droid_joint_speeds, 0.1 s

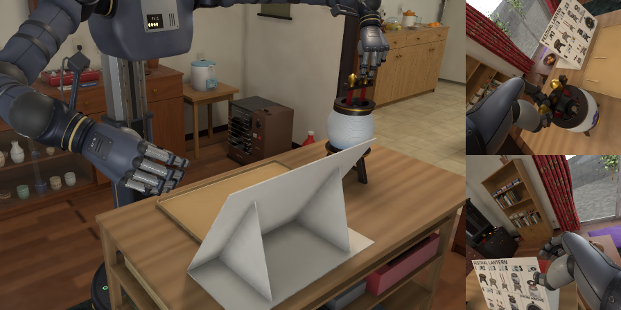R joints 37 52 -21 66 -71 52 -171, 654 -381 326, 18 86 -48, 98 -20 1, 34, tips 15 23 125, 21 71 125, 4 71 125, -12 72 122, -28 74 109. L joints 88 70 -92 82 113 -57 -42, 568 403 324, 0 1 -100, -70 72 1, 13, tips 17 -32 124, 23 -56 124, 6 -63 125, -10 -41 57, -21 -40 52. Torso joints 837. Base. Camera 1157 -756 618, -64 65 -41, 71 70 1

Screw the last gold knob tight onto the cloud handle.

[0.01, -0.01, 0.00, -0.01, 0.00, 0.00, 0.00, 0.64, 0.000, 0.000, 0.000, 0.000, 0.000, 0.000, 0.000, 0.000, 0.000, 0.000, 0.000, 0.000, 0.000, 0.000, 0.000, -0.13, -0.70, 0.29, -1.24, 0.51, -1.49, -2.18, 1.00, 0.000, 0.000, 0.000, 0.000, 0.000, 0.000, 0.000, 0.000, 0.000, 0.000, 0.000, 0.000, 0.000, 0.000, 0.000, 0.000, 0.000, 0.000, 0.00]
